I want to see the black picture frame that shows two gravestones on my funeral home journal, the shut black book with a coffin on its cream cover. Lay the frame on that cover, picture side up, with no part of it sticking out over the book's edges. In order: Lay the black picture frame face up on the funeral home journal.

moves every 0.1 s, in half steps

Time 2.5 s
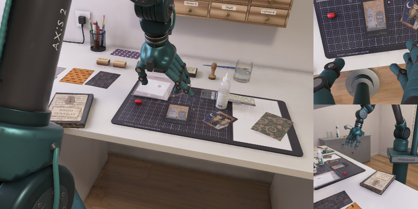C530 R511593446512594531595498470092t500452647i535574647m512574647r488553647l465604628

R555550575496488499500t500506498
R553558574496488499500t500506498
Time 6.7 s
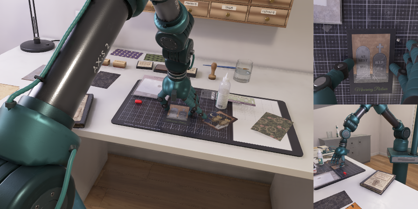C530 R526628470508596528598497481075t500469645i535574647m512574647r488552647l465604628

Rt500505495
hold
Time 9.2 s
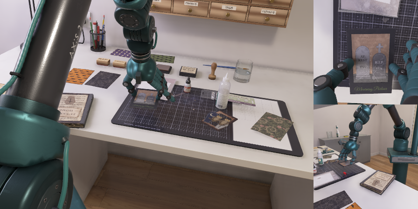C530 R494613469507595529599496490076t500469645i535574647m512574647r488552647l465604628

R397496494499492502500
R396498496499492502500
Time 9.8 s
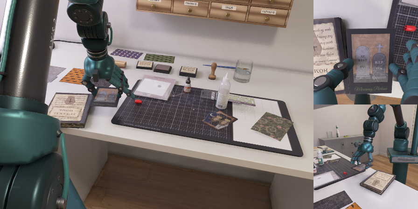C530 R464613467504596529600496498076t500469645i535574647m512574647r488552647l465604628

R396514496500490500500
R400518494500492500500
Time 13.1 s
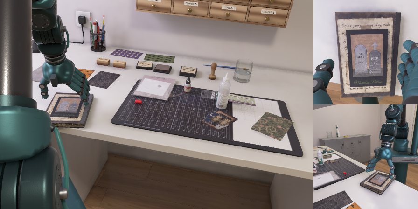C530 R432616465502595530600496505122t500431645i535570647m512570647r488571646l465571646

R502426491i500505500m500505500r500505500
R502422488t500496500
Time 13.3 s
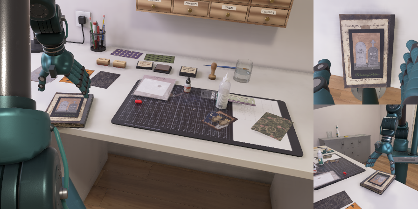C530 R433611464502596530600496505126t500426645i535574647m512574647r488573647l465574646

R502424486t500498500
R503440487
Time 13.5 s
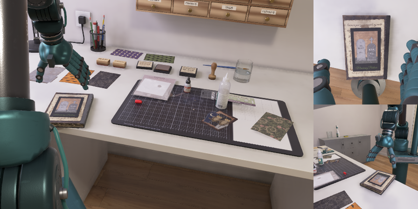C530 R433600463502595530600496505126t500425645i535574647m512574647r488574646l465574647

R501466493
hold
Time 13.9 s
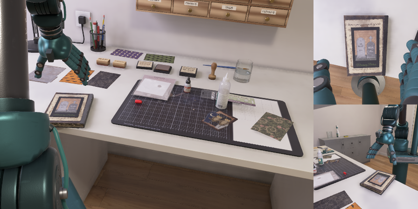C530 R433598462502596529600496505126t500424645i535574647m512574647r488574646l465574647

hold
hold
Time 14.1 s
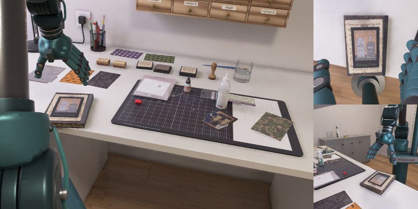C530 R433598462502596529600496505126t500424645i535574647m512574647r488574646l465574647

hold
hold
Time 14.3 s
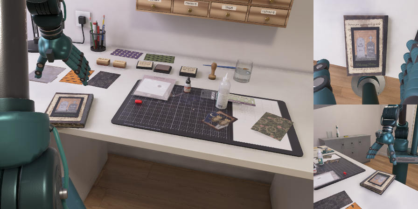C530 R433598462502596529600496505126t500424645i535574647m512574647r488574646l465574647

hold
hold
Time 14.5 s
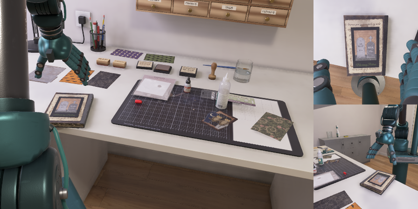C530 R433598462502596529600496505126t500424645i535574647m512574647r488574646l465574647

done
